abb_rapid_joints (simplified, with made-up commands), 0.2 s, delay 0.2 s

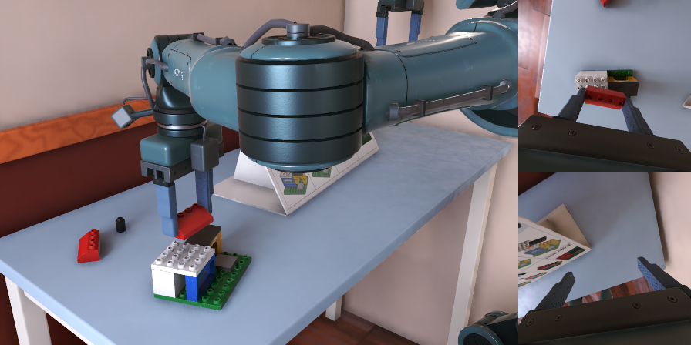R joints 100 38 -82 76 -85 105 -141, 539 -238 245, -1 1 -100, 0 -100 -1, 110. L joints 91 92 -94 111 89 -87 37, 350 461 99, 0 0 -100, 32 -95 0, 62. Torso joints 292. Base. Camera -191 785 414, 71 -59 -37, -64 -77 0
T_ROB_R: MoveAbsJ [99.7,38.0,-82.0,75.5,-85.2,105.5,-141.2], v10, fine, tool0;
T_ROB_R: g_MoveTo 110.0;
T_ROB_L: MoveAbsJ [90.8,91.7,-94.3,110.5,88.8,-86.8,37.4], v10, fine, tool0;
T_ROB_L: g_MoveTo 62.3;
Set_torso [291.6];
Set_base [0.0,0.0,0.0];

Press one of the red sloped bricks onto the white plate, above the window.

T_ROB_R: MoveAbsJ [99.7,38.0,-82.0,75.6,-85.2,105.5,-141.2], v10, fine, tool0;
T_ROB_L: MoveAbsJ [88.2,97.4,-95.5,113.2,87.8,-83.3,48.2], v150, fine, tool0;
T_ROB_L: g_MoveTo 52.4;
Set_base [-0.1,0.2,0.0];
